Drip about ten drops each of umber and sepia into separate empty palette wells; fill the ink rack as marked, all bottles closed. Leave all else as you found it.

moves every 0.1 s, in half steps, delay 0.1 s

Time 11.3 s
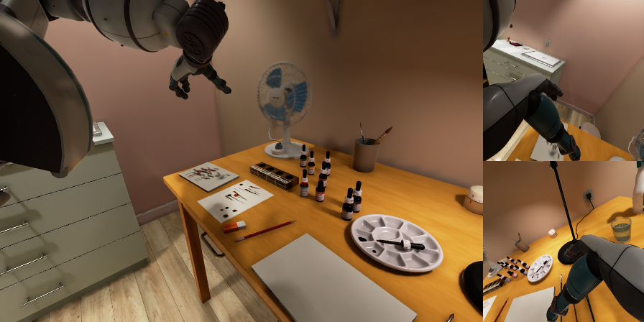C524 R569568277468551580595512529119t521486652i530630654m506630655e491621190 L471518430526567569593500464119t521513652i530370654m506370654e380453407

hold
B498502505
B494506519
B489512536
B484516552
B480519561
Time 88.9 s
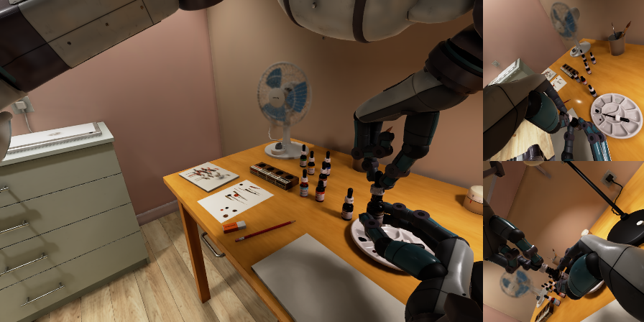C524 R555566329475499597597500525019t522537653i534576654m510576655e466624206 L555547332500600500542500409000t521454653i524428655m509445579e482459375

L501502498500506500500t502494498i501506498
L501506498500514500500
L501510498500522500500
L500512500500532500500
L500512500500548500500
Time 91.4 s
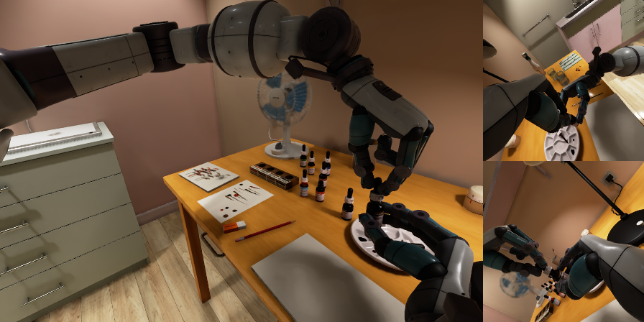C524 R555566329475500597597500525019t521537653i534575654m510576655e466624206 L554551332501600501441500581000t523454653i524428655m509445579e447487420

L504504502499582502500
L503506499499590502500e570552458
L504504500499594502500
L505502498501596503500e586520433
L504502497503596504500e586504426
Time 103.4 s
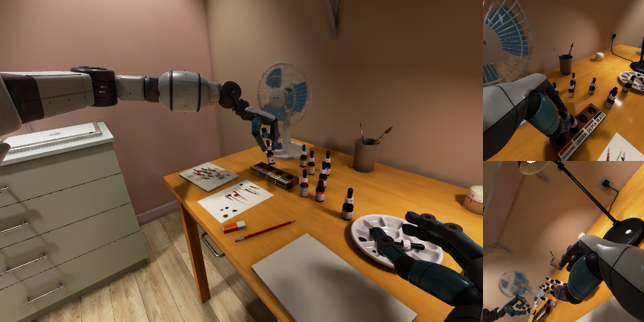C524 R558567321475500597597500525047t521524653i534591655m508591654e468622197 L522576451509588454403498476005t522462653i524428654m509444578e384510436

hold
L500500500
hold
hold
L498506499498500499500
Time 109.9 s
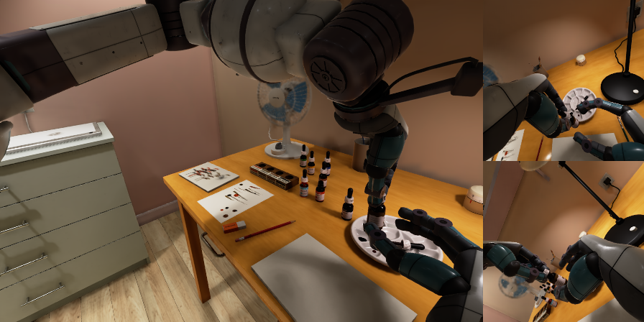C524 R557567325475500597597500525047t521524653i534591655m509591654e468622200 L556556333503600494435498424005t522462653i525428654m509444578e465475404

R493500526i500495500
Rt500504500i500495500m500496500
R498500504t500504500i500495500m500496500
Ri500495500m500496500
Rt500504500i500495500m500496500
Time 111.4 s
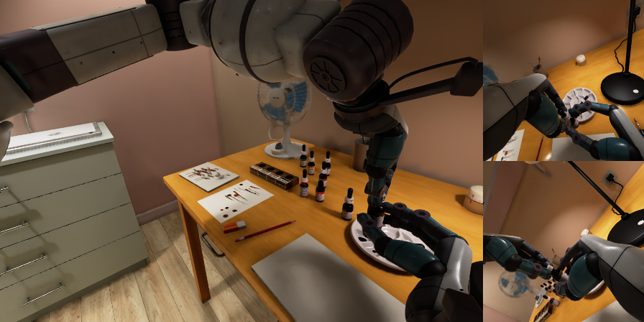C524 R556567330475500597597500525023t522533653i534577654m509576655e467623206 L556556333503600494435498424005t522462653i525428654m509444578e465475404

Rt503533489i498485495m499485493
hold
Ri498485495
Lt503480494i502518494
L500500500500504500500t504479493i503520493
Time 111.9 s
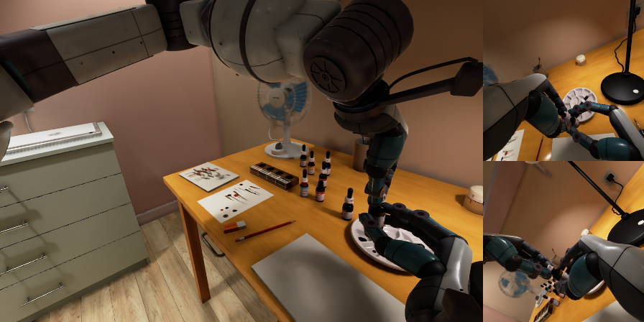C524 R556567330475500597597500525020t521536653i534576654m509575654e467623206 L556556333503600494435498424005t522462653i525428654m509444578e465475404

L500500500500512500500
L500500500498526499500t504479493i504521492
L500498500498536499500t503479493e472504523
L502498501500544500500
L503498499500550500500e462508532
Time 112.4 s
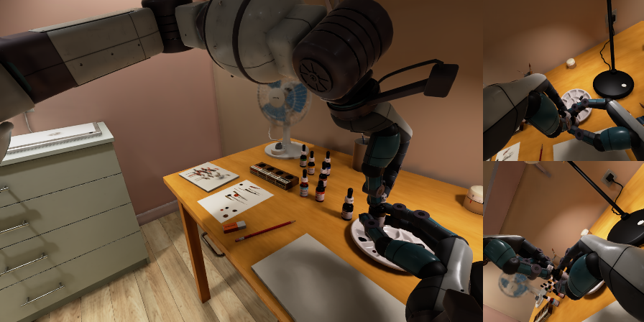C524 R556567330475500597597500525020t522536653i534576654m509575654e468624206 L556556333502600493420498440005t524461652i525427655m509444578e461476407

L503500499498552499500
L503500499496554498500e463518530
L503500499496554498500t497480493
L503500499498552499500
Rt502533488m499488495 L503500499498540499500e481512515
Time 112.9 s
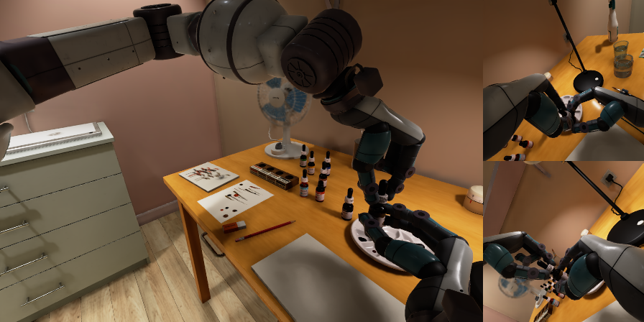C524 R556567330475500597597500525019t522535653i534575654m509573653e467624206 L557556333499600493401498484005t528461652i525427655m509444578e452479415

R500500500500500500500 L500500500500488500500
hold
Lt494480493
hold
hold
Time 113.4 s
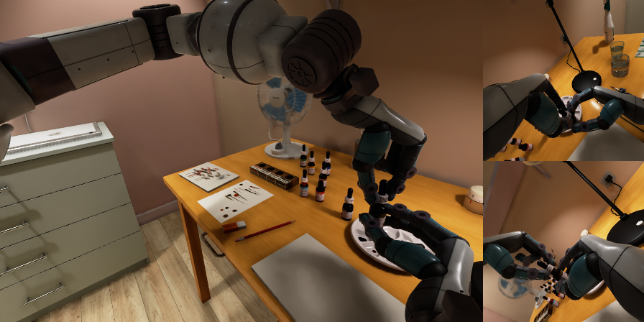C524 R556567330476500597597500524019t522535653i534575654m509573653e467624206 L557556333499600494401498483005t527461652i525427655m509444578e451479415

Rt501522493i499491497m500493497 L500500500500498500500
R501500498t500505499i500498500m500498500 L501500498500494500500
R500500496t500499500i500501500m500501500 L499500497500490500500t494480493i503522491
R500498491 L500500500500488500500
R503498481i500501500m500501500 L499500502500482500500
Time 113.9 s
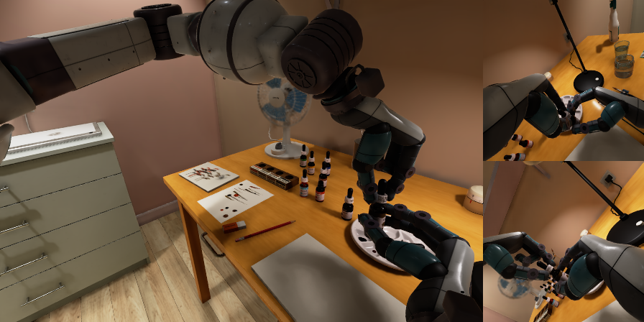C524 R556567329476500597597500524023t522532654i534576654m509574653e467624206 L557556333499600494403498478004t522461652i524427655m509444578e452479415

R506498472500498500500t500500499i500501500m500501500 L499500506500476500500
R506498467t500497500i500504500m500504500 L496500516500472500500
R508496468t500494499i500508500m500510500 L492502527500472500500t503480494
R506498476t499493500i500511501m500514501 L483508552498476499500e472500519
R503500486t499494500i500511501m500513501 L475514575495482497500e443508538
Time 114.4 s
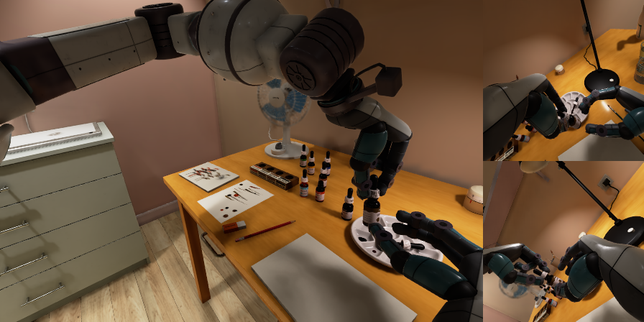C524 R557566322475500597597500525033t522528653i534582654m509581653e468622199 L556556337502600493410498456004t517461652i524428654m509444578e453479414

Ri500507500 L469516599491492495500t506479494e414524554
R498500499t500499500 L464520613489502494500e392538562
L462522621489506494500e379538560
R500498500 L462522621490508493500e374536552
L462524621489508492500e377542543
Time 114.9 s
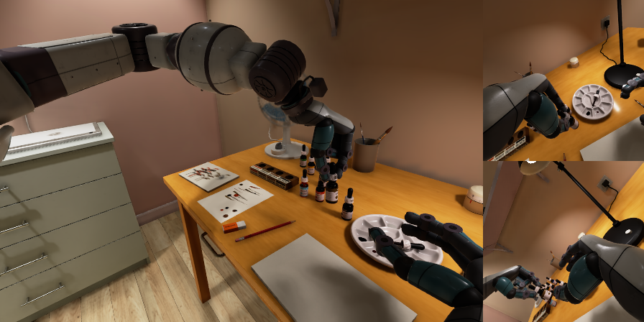C524 R557566321475500597597500525047t521524653i534591654m509591654e468621197 L547561365506599484411498454005t519461652i524428654m509444578e430485428

L462524621489508492500e383538532
L463522623489508492500e389532524
L463524623489508492500e400530517
L464524621488508493500t506478493i504520492e413530510
L464522621488508493500e419528506
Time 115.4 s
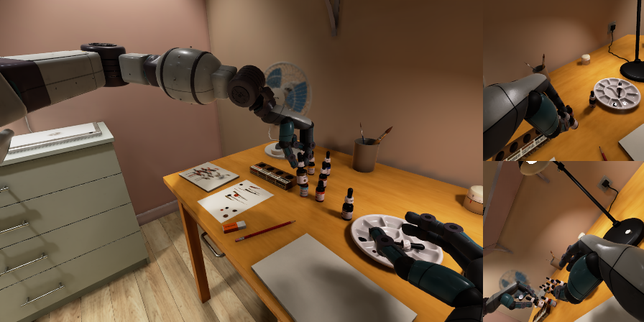C524 R558566320475500597597500525047t521524653i534591654m509591654e468622197 L537568398511596474408500461005t519461652i524428654m509444578e399495436

L463520623488508493500e433526502
R500502500500498500500 L461526622488510493500e447534501
L466522622489510492500e457534500
R500502500500500500500 L465526620489508494500
L467520612489508494500
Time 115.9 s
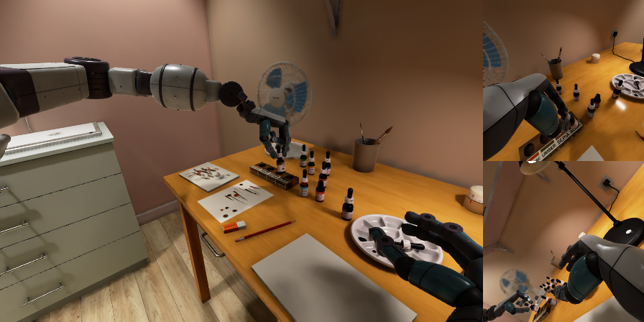C524 R558566320474500597597500526047t522524653i534591654m509591654e468620196 L527574430514591462405501469005t520461652i526428655m509444578e382503436

L470518597491506495500
L478514574493504496500
L485510549497504496500
L492506523499502497500t506479493i502520492
L498500508
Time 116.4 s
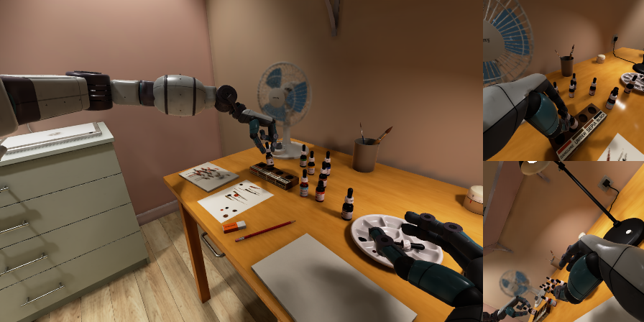C524 R557566321474500597597500526047t522524653i534591654m509591654e468621196 L521578450515588455404503473005t520461652i526428655m509444578e380512436

hold
hold
hold
hold
L500506500497500501500
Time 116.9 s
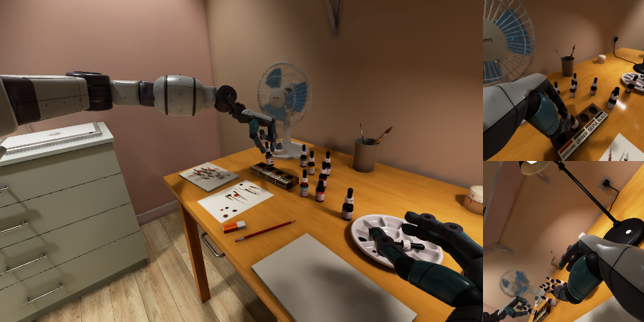C524 R557566320474500597597500526047t522524653i534591654m509591654e468621196 L521578451515588455404503473005t523461652i525428654m509444578e380513436

L502512501t503481494i502517494e506502501
L502516501497502501500t503483495i502515495e511502501
L501518503t503484495i502514495e504504500
L501512507498500499500t503485496i502513496
L498512508502500501500t502486496
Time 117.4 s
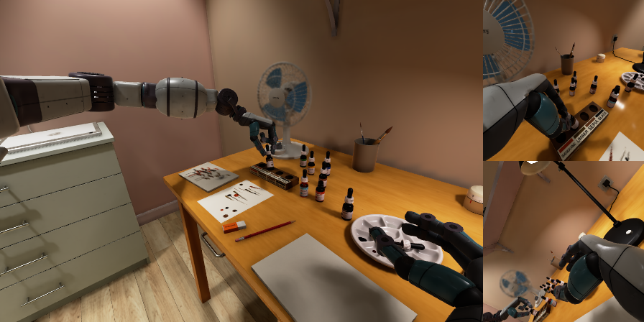C524 R557566320474500597597500526047t522524653i534591654m509591654e468621196 L521582451514587453404502474005t523461652i525427655m509444578e381513436

L502502501511500501500i502512496
L503500490519500503500t501488496i502513495
L503496481526498507500t501488497
L505498478531498510500
L507498474534500509500
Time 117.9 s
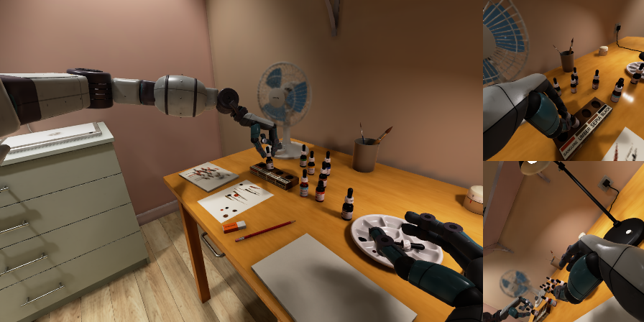C524 R557566320474500597597500526047t522524653i534591654m509591654e469622196 L522582450512594467404503473005t523462652i524427654m509444578e381511436

L507502474532500508500e509464500
L506506476527500508500i501512497e512466499
L505508478523500508500
L504510484518500505500
L503512490513500505500
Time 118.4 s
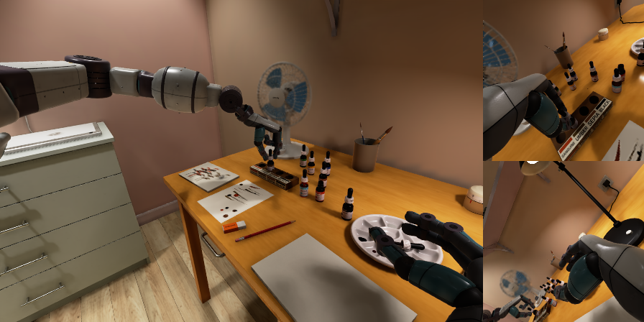C524 R557566320474500597597500526047t522524653i534591654m509591654e468620196 L523583445505600492403503474005t523462653i524427655m509444578e383502436

L500512496
hold
hold
L502502501500500500500
hold
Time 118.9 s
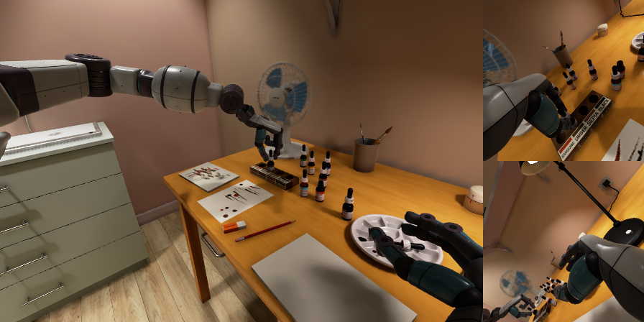C524 R557566320474500597597500526047t522524653i534591654m509591654e468621196 L523583444504600497403503474005t523462653i524427655m509444578e384501436

hold
Lt500488497i502512496
hold
L500500500
hold
